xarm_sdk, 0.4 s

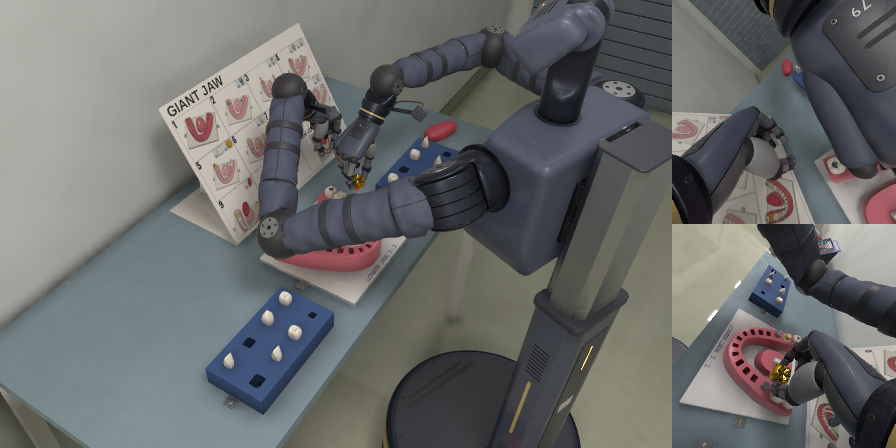R 372 176 155, 0 0 -100, -21 98 0, 16, tips 15 24 125, 15 66 125, 7 45 63, -10 43 57, -21 42 52. L 511 159 155, 0 0 -100, -26 96 0, 10, tips 15 -29 124, 16 -65 125, 7 -43 74, -10 -40 66, -21 -39 60. Base. Camera -469 864 1020, 59 -44 -68, -59 -80 1
right.set_servo_cartesian([372.3, 175.9, 154.7, 179.9, 0.3, -168.0])
right.set_gripper_position(144)
right.move_thumb(14.9, 24.4, 124.6)
right.move_index(14.8, 66.3, 125.5)
right.move_middle(6.8, 45.1, 63.4)
right.move_ring(-9.7, 42.6, 56.9)
right.move_little(-21.4, 41.7, 51.6)
left.set_servo_cartesian([511.2, 159.0, 154.6, 179.8, 0.0, -164.7])
left.set_gripper_position(89)
left.move_thumb(15.2, -28.9, 123.9)
left.move_index(15.7, -64.5, 125.0)
left.move_middle(6.5, -43.4, 74.2)
left.move_ring(-9.8, -40.1, 65.8)
left.move_little(-21.5, -38.9, 59.7)
base.move(0.0, 0.0, 0.0)

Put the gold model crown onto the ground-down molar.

right.set_servo_cartesian([374.6, 178.5, 153.6, 180.0, 0.1, -168.0])
right.set_gripper_position(8)
right.move_thumb(15.8, 33.1, 122.8)
right.move_index(16.1, 57.1, 123.4)
right.move_middle(6.7, 44.9, 62.8)
right.move_ring(-9.8, 42.6, 56.8)
right.move_little(-21.7, 41.8, 50.9)
left.set_servo_cartesian([514.0, 161.6, 153.1, 180.0, -0.2, -164.6])
left.set_gripper_position(92)
left.move_thumb(15.4, -28.2, 124.1)
left.move_index(15.6, -64.9, 125.1)
left.move_middle(5.7, -43.8, 74.7)
left.move_little(-20.9, -38.7, 59.3)
base.move(38.1, 3.2, 9.6)
